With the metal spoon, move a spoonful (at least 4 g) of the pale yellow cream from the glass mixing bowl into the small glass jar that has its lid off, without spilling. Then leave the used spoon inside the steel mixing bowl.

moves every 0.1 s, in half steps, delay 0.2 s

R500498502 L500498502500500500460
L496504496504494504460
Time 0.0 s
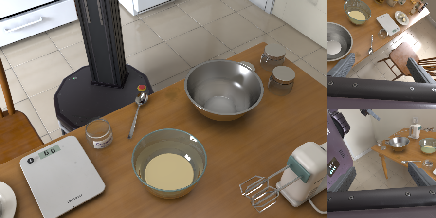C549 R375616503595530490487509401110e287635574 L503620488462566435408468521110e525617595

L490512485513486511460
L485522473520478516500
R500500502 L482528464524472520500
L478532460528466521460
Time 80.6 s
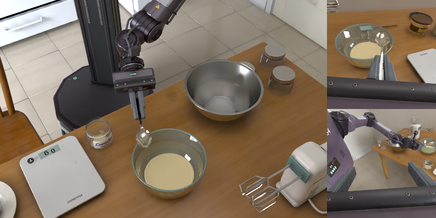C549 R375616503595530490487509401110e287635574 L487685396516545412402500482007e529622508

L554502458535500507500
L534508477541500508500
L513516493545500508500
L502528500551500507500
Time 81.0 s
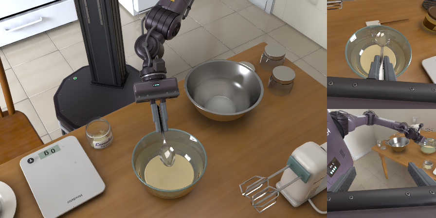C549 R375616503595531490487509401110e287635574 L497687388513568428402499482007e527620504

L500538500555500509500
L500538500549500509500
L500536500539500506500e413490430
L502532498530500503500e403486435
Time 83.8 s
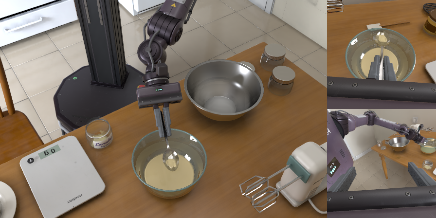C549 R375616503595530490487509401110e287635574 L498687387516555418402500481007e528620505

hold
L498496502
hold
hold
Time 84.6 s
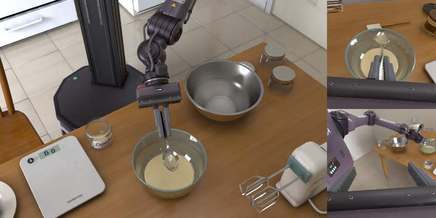C549 R375616503595530490487509401110e287635574 L497687387516555418402500482007e528620505

hold
hold
hold
hold
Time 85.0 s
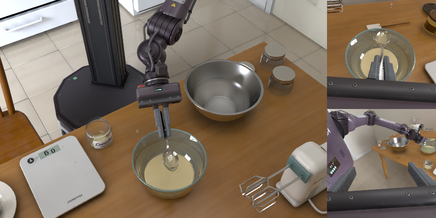C549 R375616503595530490487509401110e287635574 L497687387516554418402500482007e528620505

hold
hold
hold
hold
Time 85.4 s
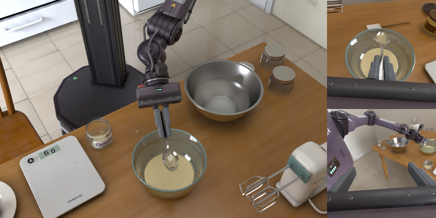C549 R375616503595530490487509401110e287635574 L497687387516554418402500482007e528620505

hold
hold
hold
hold
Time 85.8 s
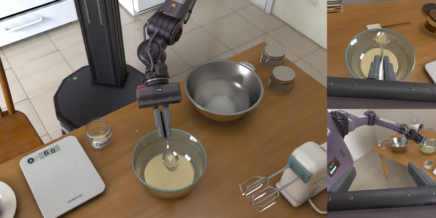C549 R375616503595530490487509401110e287635574 L497687387516554418402500482007e528620505

hold
hold
hold
hold
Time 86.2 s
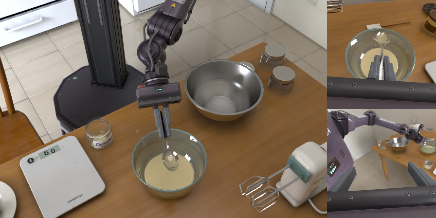C549 R375616503595530490487509401110e287635574 L497687387516554418402500482007e528620505

hold
hold
hold
hold
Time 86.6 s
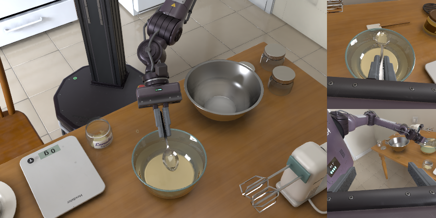C549 R375616503595530490487509401110e287635574 L497687387516554418402500482007e528620505

hold
hold
hold
hold
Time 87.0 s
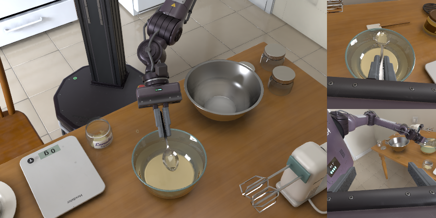C549 R375616503595530490487509401110e287635574 L497687387516554418402500482007e528620505

hold
hold
hold
hold
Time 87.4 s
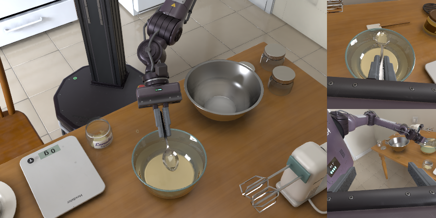C549 R375616503595530490487509401110e287635574 L497687387516554418402500482007e528620505

hold
hold
hold
hold
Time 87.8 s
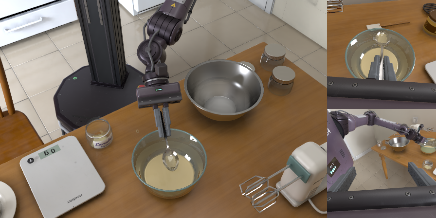C549 R375616503595530490487509401110e287635574 L497687387516554418402500482007e528620505

hold
hold
hold
hold
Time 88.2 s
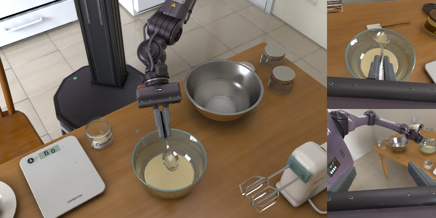C549 R375616503595530490487509401110e287635574 L497687387516554418402500482007e528620505

hold
hold
hold
hold
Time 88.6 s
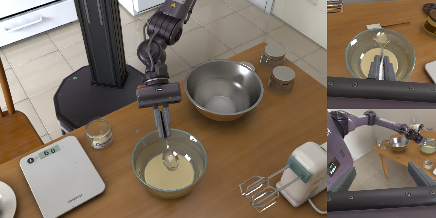C549 R375616503595530490487509401110e287635574 L497687387516554418402500482007e528620505

hold
hold
hold
hold
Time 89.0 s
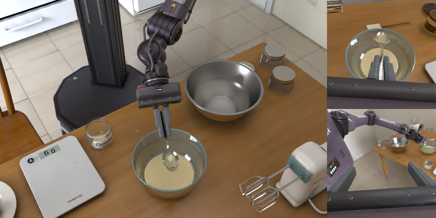C549 R375616503595530490487509401110e287635574 L497687387516554418402500482007e528620505

hold
hold
hold
hold
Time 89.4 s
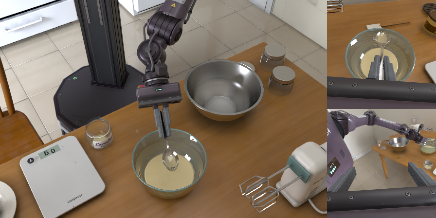C549 R375616503595530490487509401110e287635574 L497687387516554418402500482007e528620505

hold
hold
hold
hold
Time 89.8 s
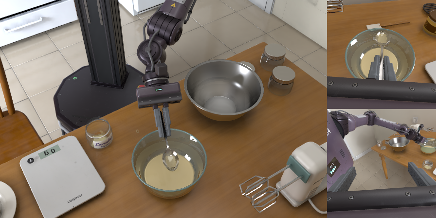C549 R375616503595530490487509401110e287635574 L497687387516554418402500482007e528620505

hold
hold
hold
hold
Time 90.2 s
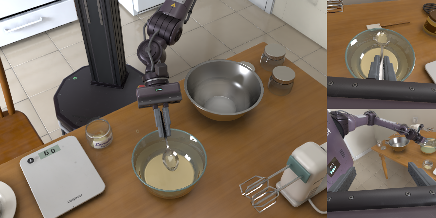C549 R375616503595530490487509401110e287635574 L497687387516554418402500482007e528620505

hold
hold
L498496504496500498500
L495496507490500499500
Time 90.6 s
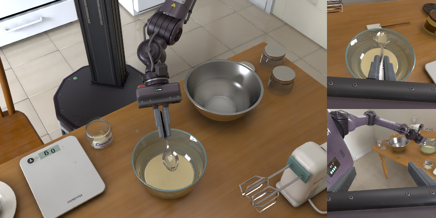C549 R375616503595530490487509401110e287635574 L497687387516554418402500482007e528620505

L487498511484500498500
L478498520481500496500
L459498534480500496500
L440500548480500496500
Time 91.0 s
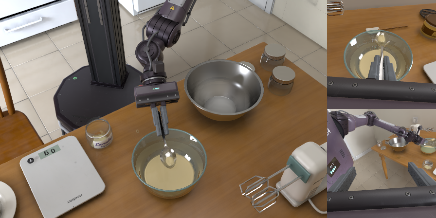C549 R375616503595530490487509401110e287635574 L495687389517545412402500482007e528622506

L426502560484500498500
L416504567488500499500
L414506569
L412508569
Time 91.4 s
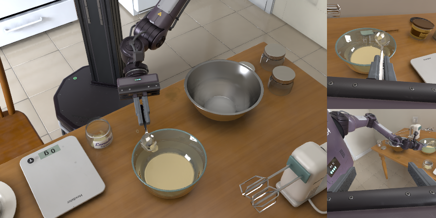C549 R375616503595530490487509401110e287635574 L479687401517534408402500482007e527625506

L412510569500500500500
L414514567502500500500e447520449
L420516562506500501500
L429516555508498503500
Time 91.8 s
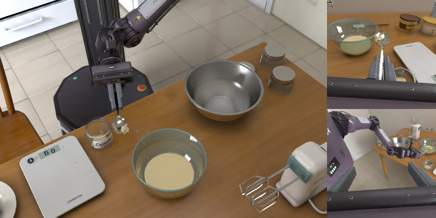C549 R375616503595530490487509401110e287635574 L460690416517535408402500482007e518630498

L442520548512498503500
L456522539514500503500
L472520525514500503500
L485516514510500503500
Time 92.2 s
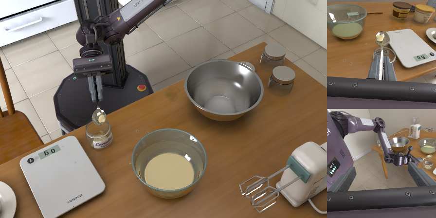C549 R374616503595530490487509401110e287635574 L446695426517543412402500481007e510633492

L497508506506500501500
hold
hold
hold
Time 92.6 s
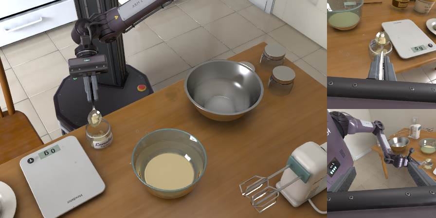C549 R375616504595530490487509401110e287635574 L444698428517549414402500481007e511637495

hold
hold
L504498502
hold
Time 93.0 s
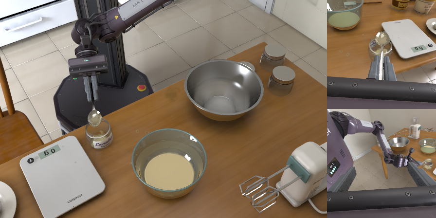C549 R374616503595530490487509401110e287635574 L444698428517549414402500481007e511637495

hold
hold
hold
hold
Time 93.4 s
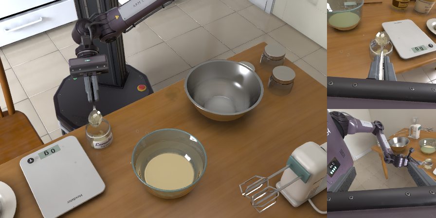C549 R375616503595530490487509401110e287635574 L445698428517549414402500481007e512637495

hold
hold
hold
hold
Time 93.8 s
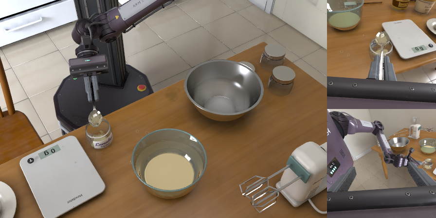C549 R374616503595530490487509401110e287635574 L445698428517549414402500481007e512637495

L498496504508500503500
L498492504517500504500e532538555
L500490504519502504500e528546562
L500488502517502504500
